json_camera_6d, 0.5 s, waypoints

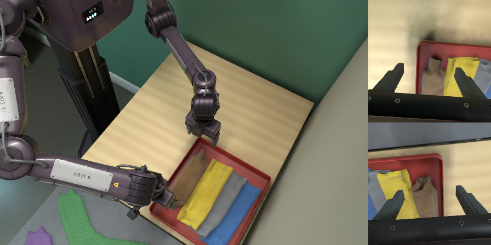R -75 244 1052, 9 39 91, -84 -46 28, 91. L 64 52 1163, 2 51 86, 84 45 -29, 89. Base. Camera 1957, 2 -48 -88
{"right": {"position": [-0.075, 0.244, 1.052], "rotation": [-0.533, 0.795, -0.289, -0.841, -0.460, 0.285], "gripper": 0.091}, "left": {"position": [0.064, 0.052, 1.163], "rotation": [0.538, -0.731, 0.419, 0.843, 0.455, -0.288], "gripper": 0.089}, "base": [0.000, 0.000, 0.000]}

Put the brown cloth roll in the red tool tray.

{"right": {"position": [-0.117, 0.216, 1.030], "rotation": [-0.515, 0.810, -0.280, -0.839, -0.411, 0.356], "gripper": 0.107}, "left": {"position": [0.041, -0.004, 1.155], "rotation": [0.538, -0.732, 0.418, 0.837, 0.410, -0.361], "gripper": 0.107}, "base": [0.000, 0.000, 0.000]}
